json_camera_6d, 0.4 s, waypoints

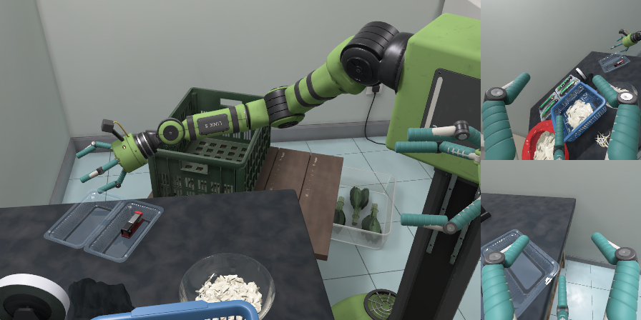R -369 39 1134, -88 47 -6, -46 -82 33, 102. L 179 8 534, -98 -1 19, 18 -41 89, 102. Camera 1524, 0 -80 -59
{"right": {"position": [-0.369, 0.039, 1.134], "rotation": [-0.102, -0.317, -0.943, -0.465, -0.823, 0.327], "gripper": 0.102}, "left": {"position": [0.179, 0.008, 0.534], "rotation": [-0.067, -0.912, -0.404, 0.183, -0.409, 0.894], "gripper": 0.102}}

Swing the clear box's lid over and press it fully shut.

{"right": {"position": [-0.381, 0.045, 1.122], "rotation": [-0.095, -0.319, -0.943, -0.461, -0.825, 0.326], "gripper": 0.102}, "left": {"position": [0.179, 0.008, 0.534], "rotation": [-0.067, -0.912, -0.405, 0.183, -0.410, 0.894], "gripper": 0.102}}
